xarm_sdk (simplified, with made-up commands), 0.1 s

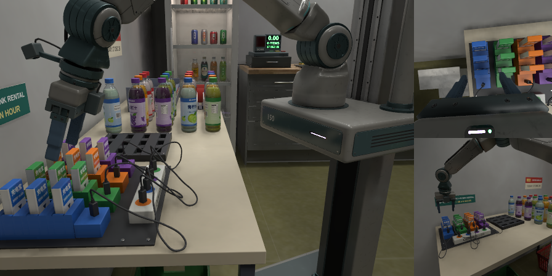R 733 91 176, 32 -13 -94, -38 -93 0, 74. Base. Camera 706 686 357, -38 -87 -30, -92 40 0
arm.set_servo_cartesian([732.5, 91.4, 176.0, -179.7, -20.2, -22.2])
arm.set_gripper_position(576)
base.move(0.0, 0.0, 0.0)

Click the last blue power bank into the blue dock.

arm.set_servo_cartesian([697.5, 88.3, 210.9, -179.9, -20.1, -22.2])
arm.set_gripper_position(684)
